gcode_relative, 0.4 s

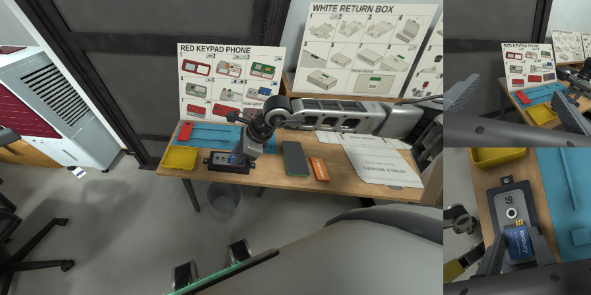R 378 -165 844, 18 36 -91, 90 -44 0, 38. L 428 281 1085, 59 -80 -7, -80 -58 -13, 110. Base. Camera 113 -25 1246, 61 -21 -77, -33 -95 0

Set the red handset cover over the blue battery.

T1 G91 G1 X3.5 Y3.0 Z7.2 A0.0 B0.0 C-1.5 S38.2
